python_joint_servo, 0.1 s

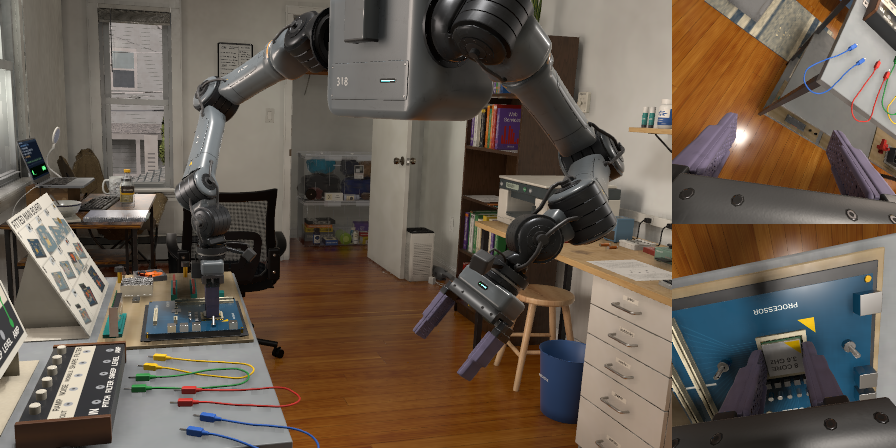R joints 32 68 -90 107 -39 -32 136, 232 -356 46, 0 0 -100, 38 92 0, 39. L joints -54 3 38 129 -62 -23 -137, 192 331 171, 53 -28 -80, -8 -96 28, 94. Torso joints 612. Camera 858 932 517, -60 -78 -18, -80 60 3
right.servo_j([0.561, 1.191, -1.572, 1.873, -0.681, -0.560, 2.372])
right.gripper.move(0.039)
left.servo_j([-0.934, 0.061, 0.668, 2.245, -1.079, -0.397, -2.397])
left.gripper.move(0.094)
torso.move(0.612)

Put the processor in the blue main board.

right.servo_j([0.557, 1.185, -1.573, 1.864, -0.674, -0.559, 2.366])
right.gripper.move(0.029)
